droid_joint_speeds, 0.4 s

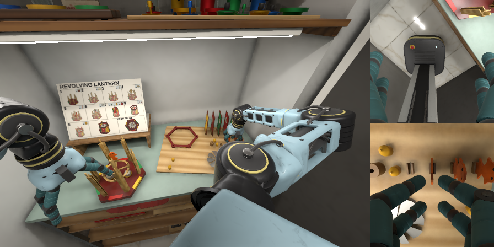R joints 85 129 -112 93 -93 55 -62, 138 -686 889, 8 -15 -99, -88 -47 0, 13, tips 19 -15 131, 19 14 131, -19 15 131, -19 -15 131. L joints 99 2 -82 84 -82 99 -7, 404 -79 1114, 0 0 -100, 0 -100 0, 112, tips 19 66 131, 19 -66 131, -19 -66 131, -19 66 131. Torso joints 750. Base. Head -60 39. Camera 95 -77 1461, 39 -67 -63, -86 -50 0

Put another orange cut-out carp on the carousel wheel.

[0.00, -0.03, -0.07, -0.03, 0.01, -0.07, 0.00, 0.88, 0.000, 0.000, 0.000, 0.000, 0.000, 0.000, 0.000, 0.000, 0.000, 0.000, 0.000, 0.000, 0.00, 0.00, 0.00, 0.01, 0.00, 0.00, 0.00, 0.00, 0.000, 0.000, 0.000, 0.000, 0.000, 0.000, 0.000, 0.000, 0.000, 0.000, 0.000, 0.000, 0.000, 0.000, 0.000, 0.000, 0.00, 0.00]
